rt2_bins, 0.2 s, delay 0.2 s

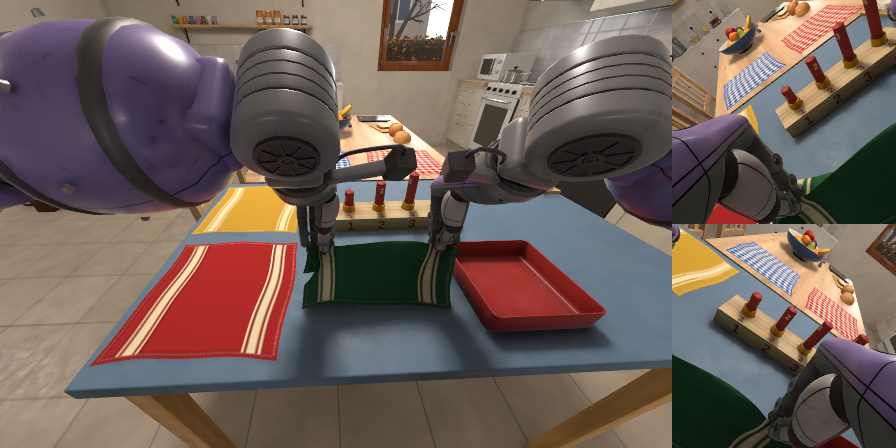R 507 -175 111, 1 0 -100, 100 -2 1, 0, tips 15 38 125, 21 48 125, 5 48 125, -13 47 122. L 510 2 112, 0 0 -100, -100 2 0, 0, tips 16 -38 126, 26 -46 124, 3 -46 125, -13 -47 122. Base. Camera 235 -4 335, 82 -4 -57, -5 -100 0

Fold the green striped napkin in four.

0 122 128 132 128 128 128 255 128 128 128 128 128 128 128 128 128 128 128 128 121 128 132 128 128 128 255 128 128 128 128 128 128 128 128 128 128 128 128 128 128 128
